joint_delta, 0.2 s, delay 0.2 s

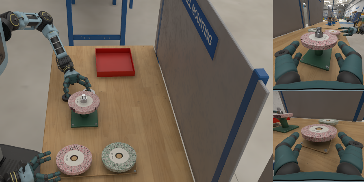R joints 56 80 -103 90 -134 -49 -66, 506 -333 54, 76 65 -5, 65 -76 0, 98, tips 19 -57 131, 19 57 131, -19 58 131, -19 -57 131. L joints 28 67 -64 117 -141 -14 -74, 475 100 100, 59 -80 -9, -80 -59 0, 98, tips 19 57 131, 19 -57 131, -19 -57 131, -19 57 131. Torso joints 707. Base. Camera 917 -1114 1199, -9 76 -65, 98 19 8

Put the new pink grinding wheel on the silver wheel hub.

R505395528442532538482499 L540357480394474488493501t500501500i500499500m500499500r500501500 B500500500
